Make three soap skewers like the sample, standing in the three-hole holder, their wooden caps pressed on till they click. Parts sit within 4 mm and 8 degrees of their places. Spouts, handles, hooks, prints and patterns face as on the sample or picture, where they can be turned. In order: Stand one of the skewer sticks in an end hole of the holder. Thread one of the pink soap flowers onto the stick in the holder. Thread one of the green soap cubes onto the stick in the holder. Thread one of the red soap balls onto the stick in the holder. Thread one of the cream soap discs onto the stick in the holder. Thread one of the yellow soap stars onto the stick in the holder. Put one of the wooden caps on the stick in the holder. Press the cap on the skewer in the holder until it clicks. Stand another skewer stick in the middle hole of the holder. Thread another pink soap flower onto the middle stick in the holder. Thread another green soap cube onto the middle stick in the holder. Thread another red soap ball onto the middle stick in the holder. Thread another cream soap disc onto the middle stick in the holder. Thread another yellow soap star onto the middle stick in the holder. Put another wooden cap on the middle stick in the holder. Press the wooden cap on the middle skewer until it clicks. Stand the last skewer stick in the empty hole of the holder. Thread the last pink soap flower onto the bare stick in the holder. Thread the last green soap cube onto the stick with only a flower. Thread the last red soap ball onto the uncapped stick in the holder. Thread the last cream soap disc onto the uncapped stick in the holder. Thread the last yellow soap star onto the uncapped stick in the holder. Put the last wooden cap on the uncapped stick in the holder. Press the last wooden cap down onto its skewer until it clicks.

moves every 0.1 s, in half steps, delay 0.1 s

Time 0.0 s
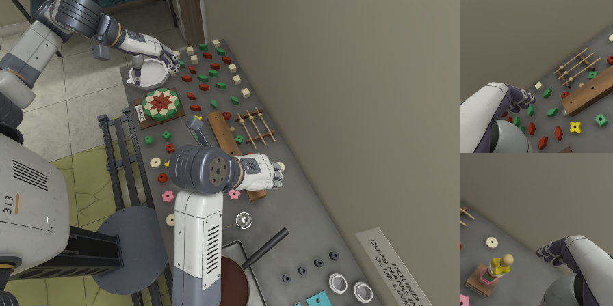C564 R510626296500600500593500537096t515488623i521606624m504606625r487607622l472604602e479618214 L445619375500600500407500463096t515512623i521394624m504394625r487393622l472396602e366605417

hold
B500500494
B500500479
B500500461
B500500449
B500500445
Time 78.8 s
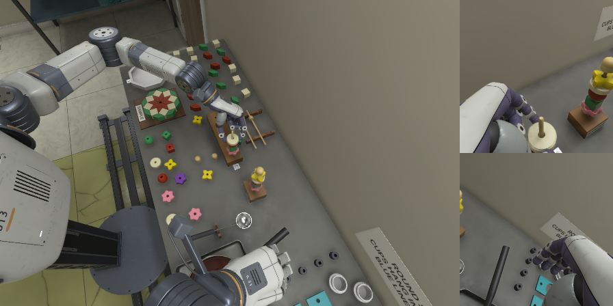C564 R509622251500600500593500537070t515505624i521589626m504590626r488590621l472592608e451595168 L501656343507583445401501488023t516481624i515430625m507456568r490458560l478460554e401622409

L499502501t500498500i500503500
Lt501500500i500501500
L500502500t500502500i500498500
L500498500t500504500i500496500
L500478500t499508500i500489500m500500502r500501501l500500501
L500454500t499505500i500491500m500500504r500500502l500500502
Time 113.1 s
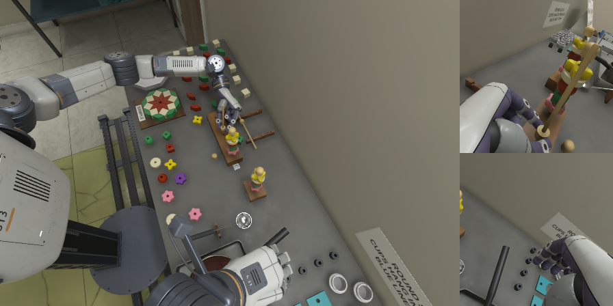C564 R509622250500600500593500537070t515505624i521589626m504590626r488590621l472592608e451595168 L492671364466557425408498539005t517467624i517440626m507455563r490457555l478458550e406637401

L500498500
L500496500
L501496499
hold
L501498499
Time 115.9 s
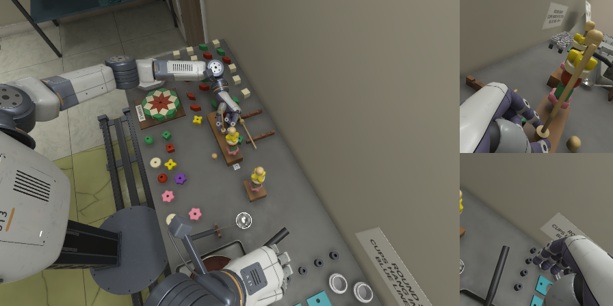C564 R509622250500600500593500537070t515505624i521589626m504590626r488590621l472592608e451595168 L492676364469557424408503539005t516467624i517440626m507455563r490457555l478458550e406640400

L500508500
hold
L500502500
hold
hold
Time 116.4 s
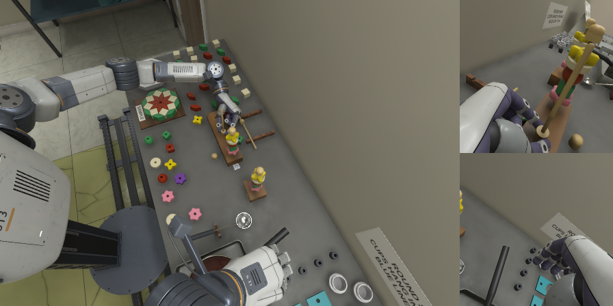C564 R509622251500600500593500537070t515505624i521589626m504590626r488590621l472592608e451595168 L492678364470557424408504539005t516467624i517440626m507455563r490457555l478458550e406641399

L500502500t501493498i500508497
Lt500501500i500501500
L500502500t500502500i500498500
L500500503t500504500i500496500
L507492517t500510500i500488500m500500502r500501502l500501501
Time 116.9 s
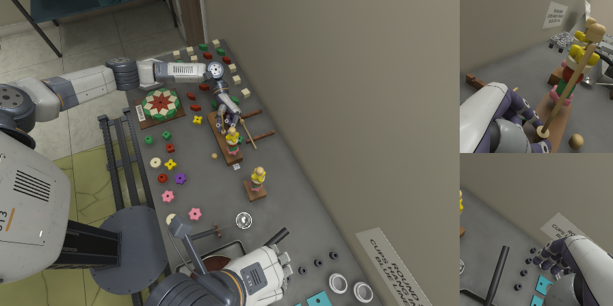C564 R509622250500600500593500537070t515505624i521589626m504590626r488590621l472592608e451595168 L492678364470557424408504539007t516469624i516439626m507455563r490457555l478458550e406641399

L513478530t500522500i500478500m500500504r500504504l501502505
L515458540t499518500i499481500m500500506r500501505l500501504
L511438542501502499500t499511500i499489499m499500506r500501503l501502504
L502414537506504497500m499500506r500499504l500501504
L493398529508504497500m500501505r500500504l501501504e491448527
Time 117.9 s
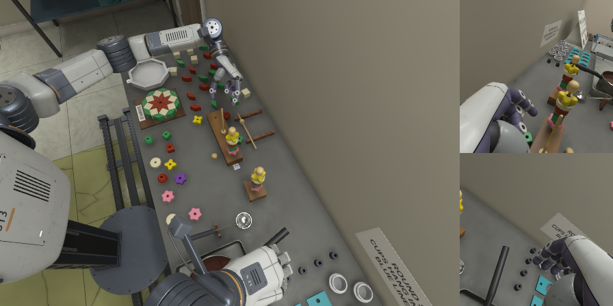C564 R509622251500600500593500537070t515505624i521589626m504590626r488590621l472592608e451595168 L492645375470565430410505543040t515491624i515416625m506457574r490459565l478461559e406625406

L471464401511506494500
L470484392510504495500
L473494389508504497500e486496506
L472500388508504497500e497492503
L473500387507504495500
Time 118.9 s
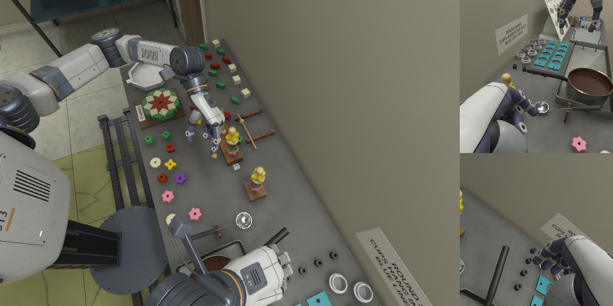C564 R509622251500600500593500537070t515505624i521589626m504590626r488590621l472592608e451595168 L477636323471578445414503550040t515491625i515416625m506457574r490460566l478461559e405621407

L472508391510504495500e551490471
L473522395510504495500e551494468
L477544403511504494500
L482572424511504494500
L487592445511504494500
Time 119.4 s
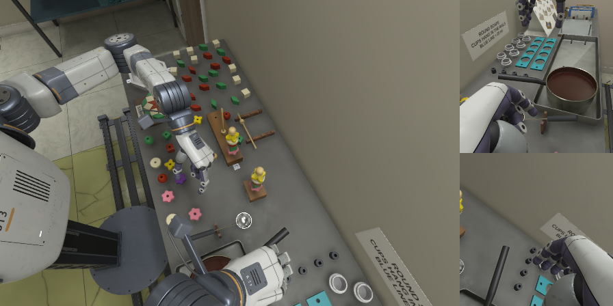C564 R509622250500600500593500537070t515505624i521589626m504590626r488590621l472592608e451595168 L471639299472583452416502554040t515491625i515416625m506457574r490460566l478461559e417621399

L491606471510504495500
L495610488510504495500
L500610497508504497500e494538492
L501606499508504497500
L500584500507502495500
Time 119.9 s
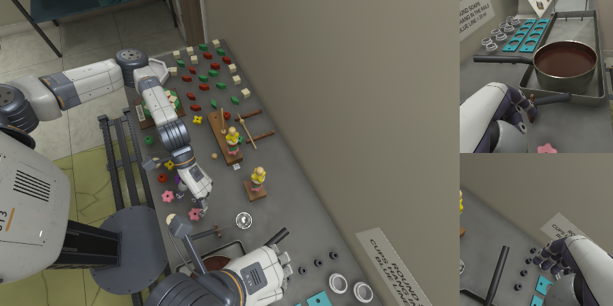C564 R509622251500600500593500537070t515505624i521589626m504590626r488590621l472592608e451595168 L469664289474589461418501557040t515491625i515416625m506457574r490460566l478461559e420631394

L500560500506502497500
L500530500
L500510500
hold
hold
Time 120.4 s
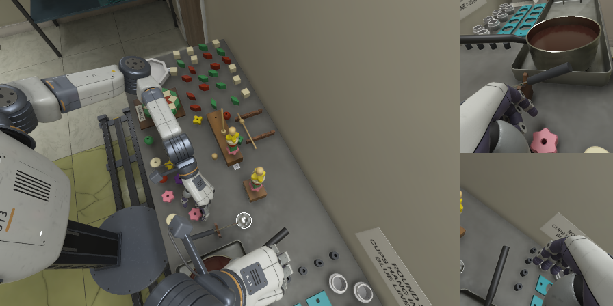C564 R509622251500600500593500537070t515505624i521589626m504590626r488590621l472592608e451595168 L469680289475591466419500559040t515491625i515416625m506457574r490460566l478461559e419636392

L500512500t500496500i500505500
L500524500
L500532500500502500500t500496500i500505500
L501530501t500497500i500505500
L500526500t500497500i500505500
L500518500t500497500i500505500
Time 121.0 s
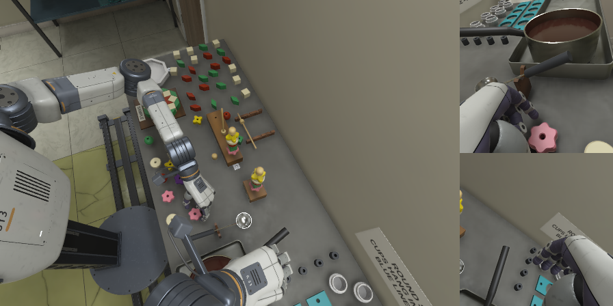C564 R509622251500600500593500537070t515505624i521589626m504590626r488590621l472592608e451595168 L469685289475591466419500559032t515487625i515422625m506457574r490460566l478461559e419638391

L500510500t500496500i500505500
Lt500496500i500504500
Lt501495500i500504500
Lt500495500i500504500
Lt500495500i500504500
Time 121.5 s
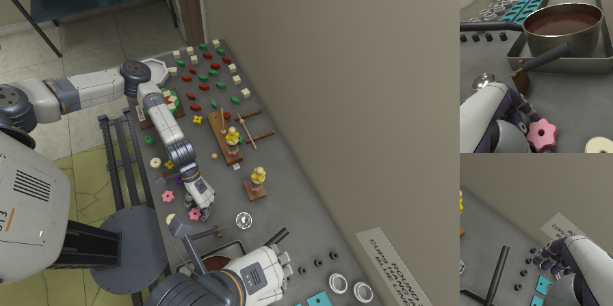C564 R509622251500600500593500537070t515505624i521589626m504590626r488590621l472592608e451595168 L469688289475591466419500559024t515481625i515428625m506457574r490460566l478461559e418640391

L500496500t500499500i500502500
L500480500t500496499i500504499
L502458507t501492498i501508498m500500497r500500497l501500498
L504440531t501490498i501509498
L507434558t501490498i501510498m500500497r500500497l501499497
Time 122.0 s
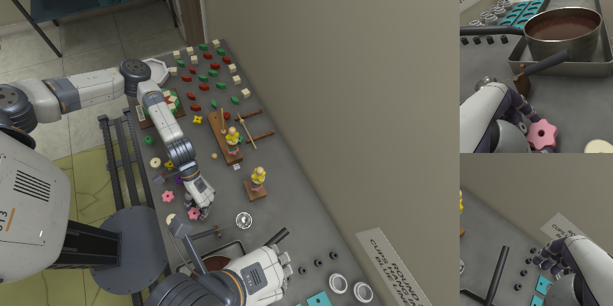C564 R509622250500600500593500537070t515505624i521589626m504590626r488590621l472592608e451595168 L469684290475591466419500559020t515479624i515431625m506457573r490460565l479461559e418638392

L511432577t500494499i500506499m500500497r500500497e468450547
L511432583t500495499i500504499m500500497r500500497l500500498e464450546
L511432586m500500497l500500498
L511434586500502500500i501505499r500499498
L513434587l500499499
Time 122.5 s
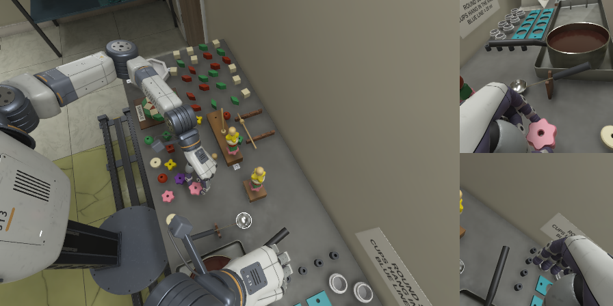C564 R509622251500600500593500537070t515505624i521589626m504590626r488590621l472592608e451595168 L471667308475591466419500559019t515478624i515430625m506456568r490460560l479460555e411627402

L511434586
L511434586
L511434586
L513434587
L516436587500502500500
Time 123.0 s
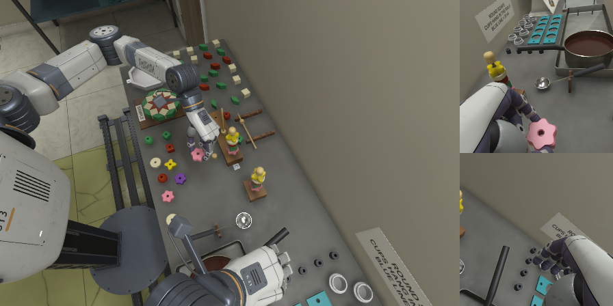C564 R509622251500600500593500537070t515505624i521589626m504590626r488590621l472592608e451595168 L474652327475591466420500560019t515478624i516430625m506457567r491459559l479459554e402619409

L524442587t500496500e495474506
L537448587e508476500
L552462582e528482490
L567480574500502500500e546494479
L583500564t500494499e564496468
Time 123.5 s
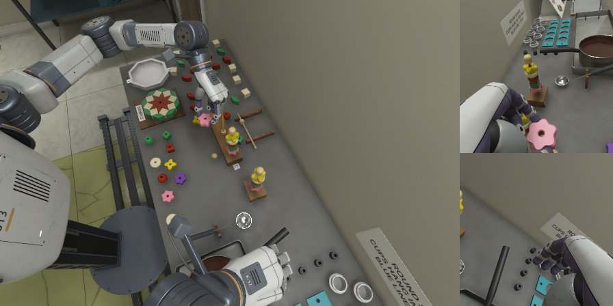C564 R509622251500600500593500537070t515505624i521589626m504590626r488590621l472592608e451595168 L482637351475591466420501560020t515479625i516431625m506457567r491459559l479459554e401614410

L585516550501502501500
L571520532t501493499i500506499m500499499r499499499
L551518519t501492499i500508499m500499498l500500499
L526510510t501491498i501509498m500499498r500499498l500499498
Lt501492498i501508498m500499498r500499498
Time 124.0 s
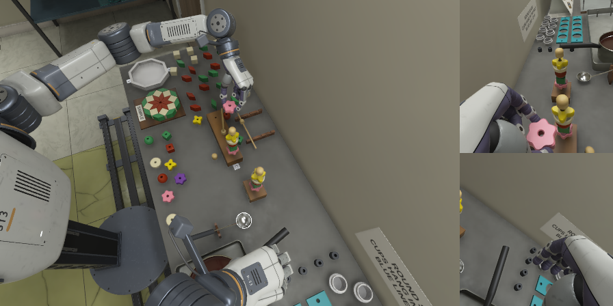C564 R509623250500600500593500537070t515505624i521589626m504590626r488590621l472592608e451595168 L500639363474590466421500562020t515478624i515431625m506456566r490458559l478459554e416614401

Lt501496499i501505499m500500499
Lm500501501r500500501l501501501
hold
L492500500499500499500m500500502
L475502504
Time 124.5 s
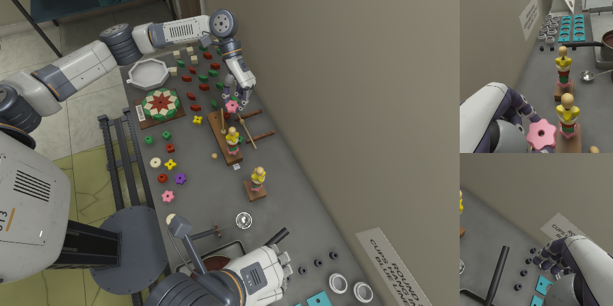C564 R509622251500600500593500537070t515505624i521589626m504590626r488590621l472592608e451595168 L501639363474591467421500561020t516479624i515431625m506456565r490458558l479459553e417614401

L462504509496500499500
L457506509
L464508508497500500500
L480510504
L496516499
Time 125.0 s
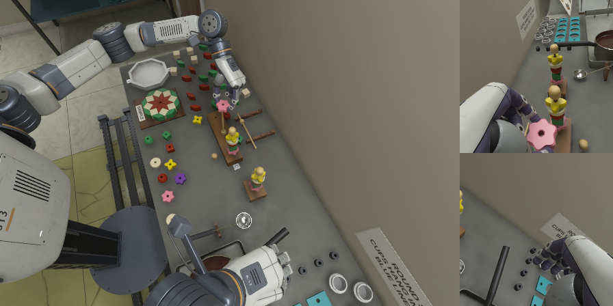C564 R509622251500600500593500537070t515505624i521589626m504590626r488590621l472592608e451595168 L494640365475590465421502561020t516479624i515431625m506456566r490458558l479459553e408616406

L501520496
L501528493
L500536492
L500548492e494514500
L501562496e494514500
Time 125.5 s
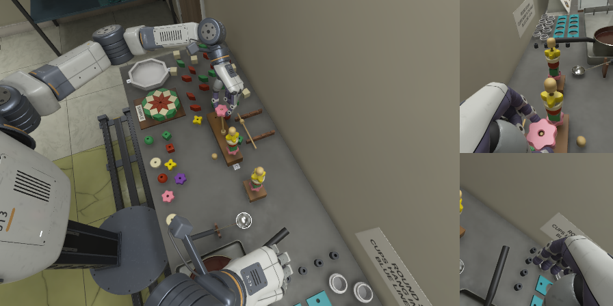C564 R509622250500600500593500537070t515505624i521589626m504590626r488590621l472592608e451595168 L492646364475590465421502561020t516479624i515431625m506456566r490458558l479459553e407618406

L503572500
L501576501
L501576499
L501572499
L501560499
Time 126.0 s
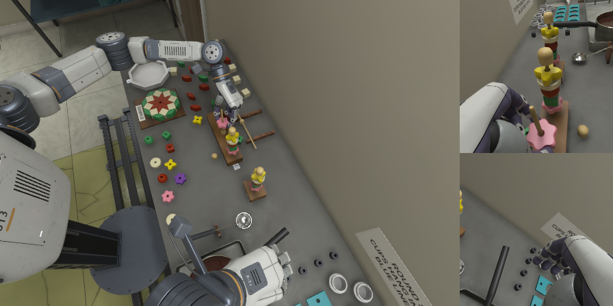C564 R509622251500600500593500537070t515505624i521589626m504590626r488590621l472592608e451595168 L492664363475590464421502561020t516479624i515431625m506456566r490458558l479459553e406624405

L500540500
L500522500
hold
hold
hold
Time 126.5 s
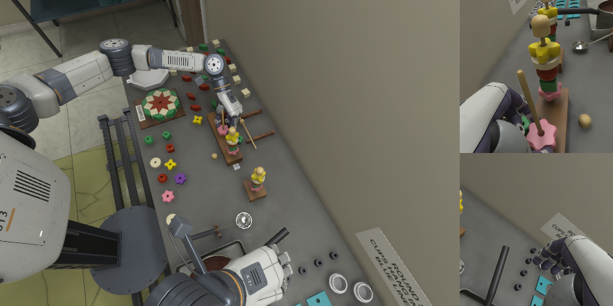C564 R509622251500600500593500537070t515505624i521589626m504590626r488590621l472592608e451595168 L493673363475590465421502562020t516479624i515431625m506456566r490458558l479459553e406628404

Lt500497500i500502500
L500502500t499500500i500501500
Lt500502500i500498500
L503500503t500504500i500496500
L509490514t500508500i500490500m500500502r500500502l500500502
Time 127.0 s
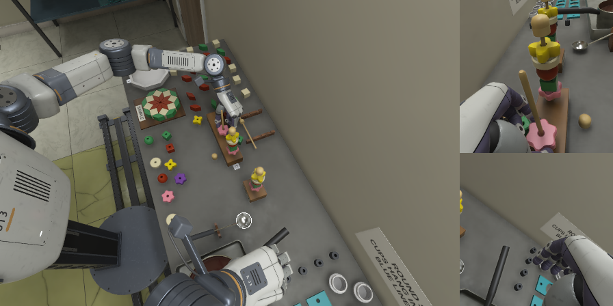C564 R509622251500600500593500537070t515505624i521589626m504590626r488590621l472592608e451595168 L493673363475590465421502561022t515480624i515430625m506456566r490458558l479459553e406628404

L521484524t500506500i500492500m500501505r500501504
L536492535503504497500t500503500m500501505r500501505
L546506533508508494500m500500505r500501504l500500502
L550524499516514488500m500500503r500501503
L546536461522518485500r500500502e544500467
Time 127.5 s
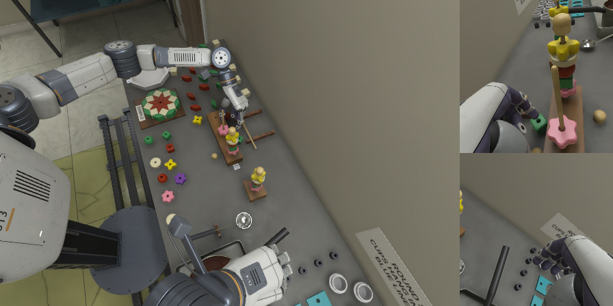C564 R509622251500600500593500537070t515505624i521589626m504590626r488590621l472592608e451595168 L498672368475591466422502563032t515486624i515421625m506457571r490459563l479459555e413627401

L534532444519516488500m500500501r500500502l500500502
L520518454514510491500
L510510474
L504504490503502497500l500501501
hold
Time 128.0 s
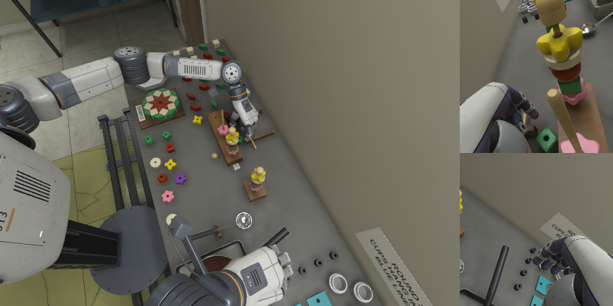C564 R509622250500600500593500537070t515505624i521589626m504590626r488590621l472592608e451595168 L507678360481597482430500572032t515486624i515420625m506456574r490459566l478460558e420628394

hold
Ll501501501
L500506500t500495500i500505500
L500518500
L500528500500502500500t500495500i500505500
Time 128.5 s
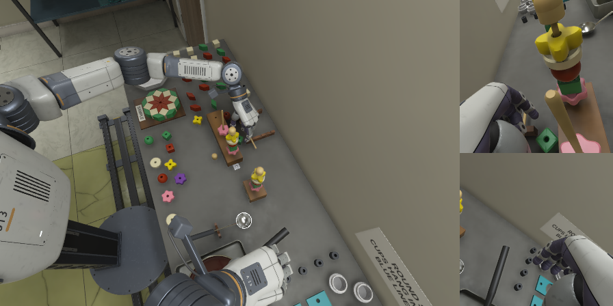C564 R509622250500600500593500537070t515505624i521589626m504590626r488590621l472592608e451595168 L507679360482597482430500572031t515485624i515422625m506456574r490459566l479461560e420628394

L500532500t500498500
L501526499t500494499i500507499m500500499r500500498l500499499
L500520500t500499500i500502500m500501500r499500500l500499500
L500512500t500495499i500506499m500500499r500500499l500500499
Lt500501500i500497500m500500501r500500501l500500501
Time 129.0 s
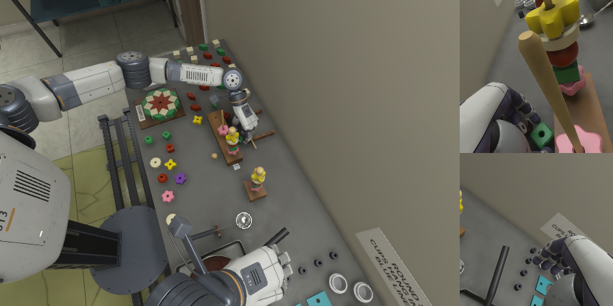C564 R509622250500600500593500537070t515505624i521589626m504590626r488590621l472592608e451595168 L507685360482597482431500572020t515478624i515429625m506457574r490459565l479461559e421631393

hold
hold
hold
L499502501t500496500i500504500
L499504501
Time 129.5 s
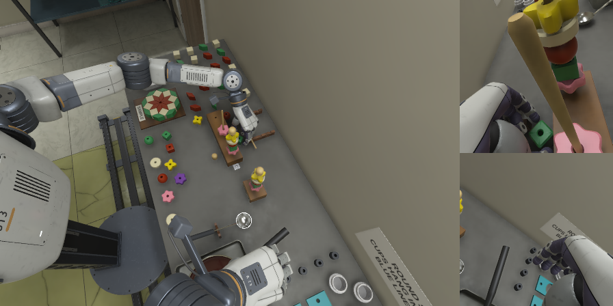C564 R509622250500600500593500537070t515505624i521589626m504590626r488590621l472592608e451595168 L507686360482597482431500572022t515479624i515427625m506457574r490459566l479461560e421631393

hold
Lt500497500i500504500
hold
Lt500497500i500504500
Lt500499500i500501500
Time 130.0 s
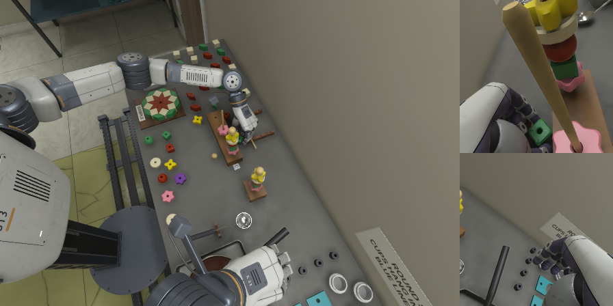C564 R509622250500600500593500537070t515505624i521589626m504590626r488590621l472592608e451595168 L507686360482597482431500572015t515474624i516432625m506457574r490459566l479461560e421632393

L500496500t500495499i500505499m500500498r500500498l500500498
L500478500t501491498i501509498m500500497r500500497
L500454500t501490498i501510498m500500497r500500497l501500497
L500432500499504501500t501489497i501511497m500500497r500500497
L497418500499510501500m500500497r500500497l501499498e507460507
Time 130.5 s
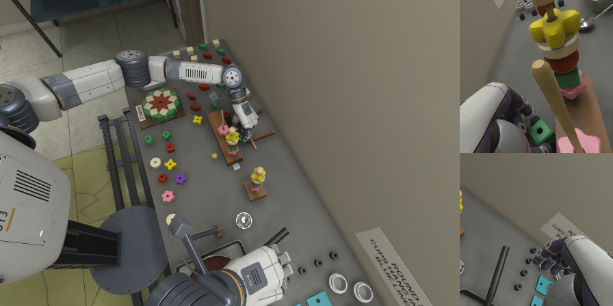C564 R509622251500600500593500537070t515505624i521589626m504590626r488590621l472592608e451595168 L507681360481597482431500572013t515473624i515433625m506457571r490460563l479461557e421630393

L494404500500522500500t501489498m500500497r500500497l500500498e516452501
L489400503500532500500m500500497r500500497l500500498e522452493
L486396504500540500500m500500497r500500497l500500498e532452483
L485398502500542500500e533450479
L480400504500542500500m500500497r500499497l500499498e530448479
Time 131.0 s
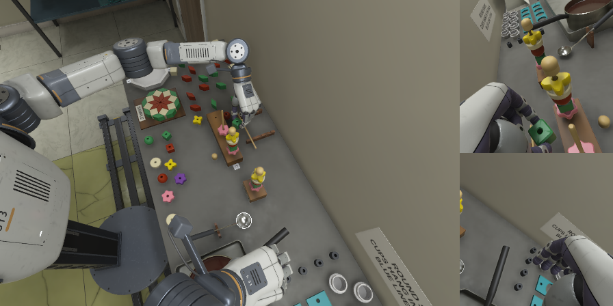C564 R509622251500600500593500537070t515505624i521589626m504590626r488590621l472592608e451595168 L504656361478597487450500587012t515473624i515434625m507456566r490460559l479460554e425619393

L478408504500540500500e527452479
L476428505500530503500e516462485
L479450505499522501500m500499498r499499499l500499498
L488476505500512500500
L496492502
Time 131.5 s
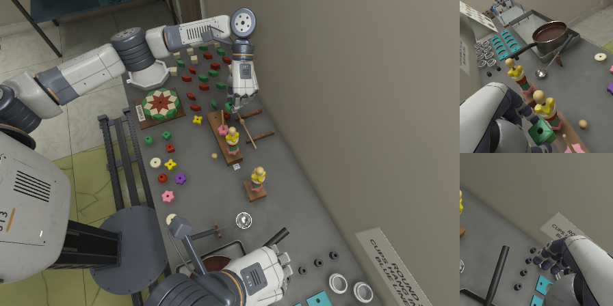C564 R509622250500600500593500537070t515505624i521589626m504590626r488590621l472592608e451595168 L499638362475597493475501597013t515473624i515434625m507456563r490458556l478459551e430609389

hold
hold
hold
L493500499501506501500
L484502499501512501500
L480502498501516501500
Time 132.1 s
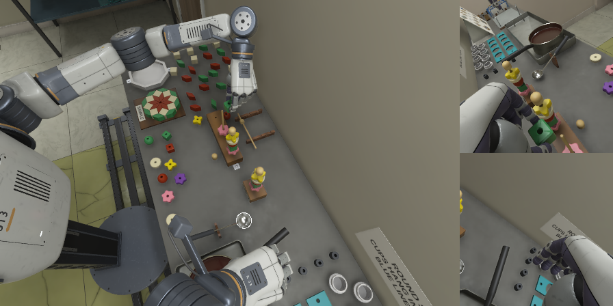C564 R509622251500600500593500537070t515505624i521589626m504590626r488590621l472592608e451595168 L498638362475597495479500598013t515473624i515434625m507455563r490458556l478458551e430608389

L477504498501518501500
L479506500501516501500
L482508500501514501500
L489510501
L496514499
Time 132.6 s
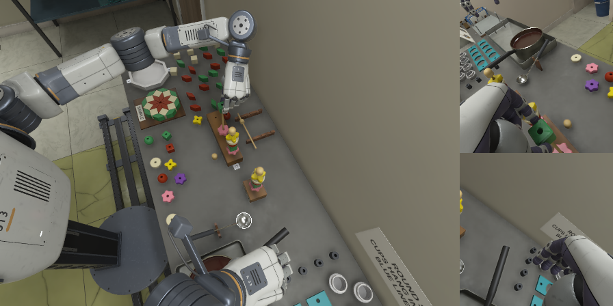C564 R509622251500600500593500537070t515505624i521589626m504590626r488590621l472592608e451595168 L493639362474596499492498600013t515473624i515434625m507455563r490458556l478458551e429609390

L499522501
L499530501
L499542501
L500554500
L501566499e497526500
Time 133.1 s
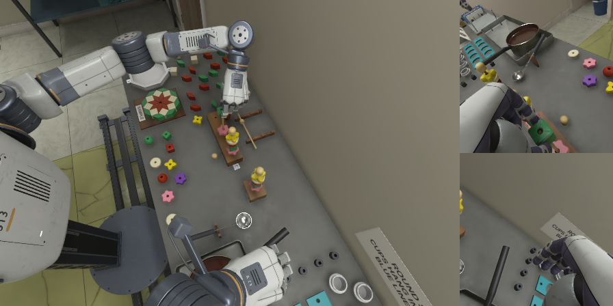C564 R509622250500600500593500537070t515505624i521589626m504590626r488590621l472592608e451595168 L492647363473596500492498600013t515473624i515434625m507455563r490458556l478458551e428613391

L503574500e496526499
L501578499
L501574499
L501554499
L500532500
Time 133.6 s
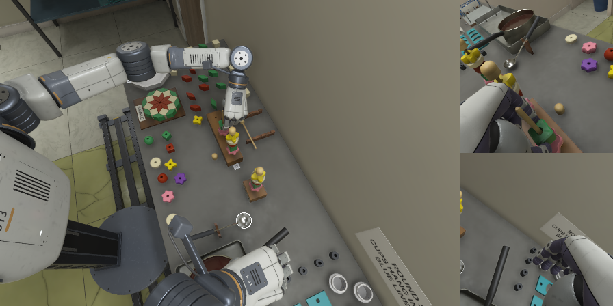C564 R509622251500600500593500537070t515505624i521589626m504590626r488590621l472592608e451595168 L493665362473596499492499600013t515473624i515434625m507455563r490458556l478458551e427620390

L500514500501500499500
Lt500489497r500499499
hold
hold
Lt501495499i501505499
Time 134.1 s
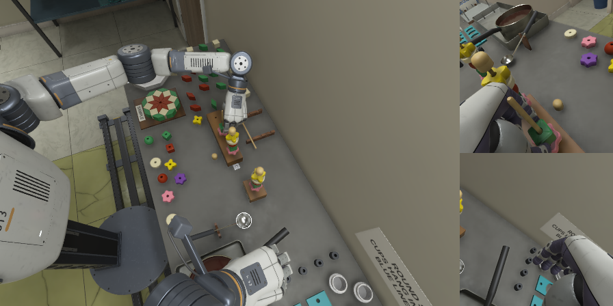C564 R509622250500600500593500537070t515505624i521589626m504590626r488590621l472592608e451595168 L493668362474596500492498600013t514473624i515434625m507455563r490457556l478458551e427622390

L500500500t501500500i500501500
Lt501502500i500498500
L503500500t500504500i500496500
L517492502t500511500i500489500m500501503r500502502l500501501
L533480503t500516500i500485500m500501506r500501503l500501503
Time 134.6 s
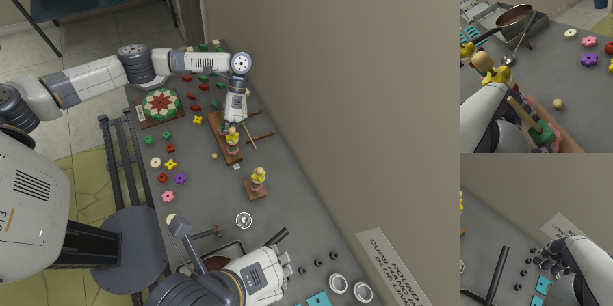C564 R509622251500600500593500537070t515505624i521589626m504590626r488590621l472592608e451595168 L493668362474596500492498600018t515476624i515430625m507456563r490457556l478458550e427622390

L538458502500498500500t500512500r500502507l501503504
L536440502499494501500m500500506l501501506
L523416502499490501500m500500506l501501503
L510398501499486501500r500500502l500500502
L496390499499482504500r500500502l500500502e491450519
